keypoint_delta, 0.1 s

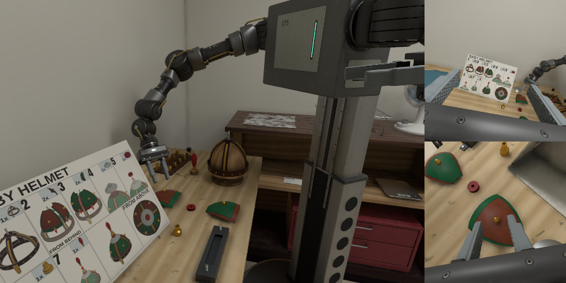R -185 444 854, 38 76 -52, -81 0 -59, 40. L 226 28 394, -96 14 25, 26 1 97, 110. Base. Camera 524, 0 33 94, 100 -1 0

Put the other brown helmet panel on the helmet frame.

R503507497500500499500500499 L500500500 B500500500
